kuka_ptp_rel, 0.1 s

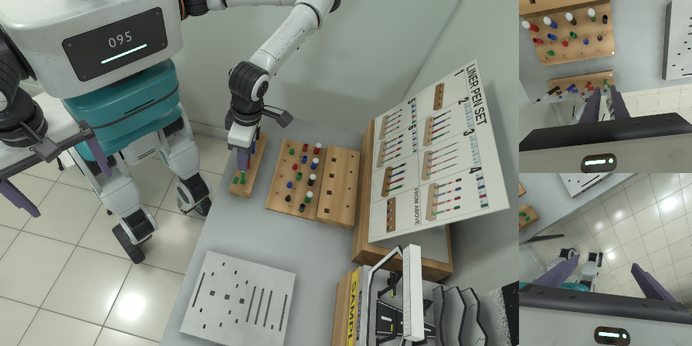R joints -17 133 38 133 -50 73 -122, 297 -224 261, 0 0 -100, 0 -100 0, 128. L joints 105 38 -106 117 -83 79 -68, 385 135 138, 0 0 -100, 58 -82 0, 24. Torso joints 367. Base. Camera 747 -195 817, -38 41 -83, 66 75 7

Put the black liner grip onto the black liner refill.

; hold
